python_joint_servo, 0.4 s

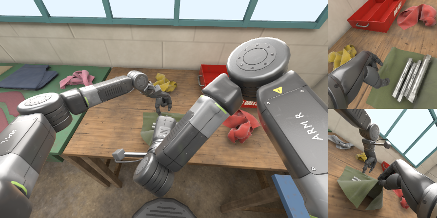R joints 104 -8 -121 126 -141 115 -35, 378 25 945, 54 -7 -84, 83 -11 55, 0, tips 14 41 125, 21 51 126, 4 50 126, -13 47 121, -27 49 109. L joints 76 26 -84 73 92 -53 5, 540 35 851, -31 -15 -94, -72 68 13, 30, tips 15 -16 125, 15 -78 126, 6 -43 74, -10 -41 66, -22 -39 59. Torso joints 288. Base. Head 4 46. Camera 95 7 1376, 66 5 -75, 7 -100 0
right.servo_j([1.816, -0.139, -2.116, 2.194, -2.463, 2.012, -0.617])
right.gripper.move(0.000)
right.move_thumb(0.014, 0.041, 0.125)
right.move_index(0.021, 0.051, 0.126)
right.move_middle(0.004, 0.050, 0.126)
right.move_ring(-0.013, 0.047, 0.121)
right.move_little(-0.027, 0.049, 0.109)
left.servo_j([1.323, 0.461, -1.474, 1.281, 1.608, -0.928, 0.090])
left.gripper.move(0.030)
left.move_thumb(0.015, -0.016, 0.125)
left.move_index(0.015, -0.078, 0.126)
left.move_middle(0.006, -0.043, 0.074)
left.move_ring(-0.010, -0.041, 0.066)
left.move_little(-0.022, -0.039, 0.059)
torso.move(0.288)
base.move(0.000, 0.000, 0.000)
head.move(0.070, 0.804)

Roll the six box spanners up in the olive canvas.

right.servo_j([1.812, -0.139, -2.120, 2.191, -2.466, 2.010, -0.617])
right.move_thumb(0.018, 0.067, 0.114)
right.move_index(0.020, 0.037, 0.120)
right.move_middle(0.005, 0.042, 0.122)
left.servo_j([1.306, 0.546, -1.545, 1.465, 1.340, -0.750, 0.588])
left.gripper.move(0.032)
left.move_thumb(0.015, -0.013, 0.125)
left.move_index(0.015, -0.080, 0.126)
left.move_ring(-0.010, -0.041, 0.065)
left.move_little(-0.021, -0.039, 0.059)
torso.move(0.289)
head.move(0.072, 0.804)
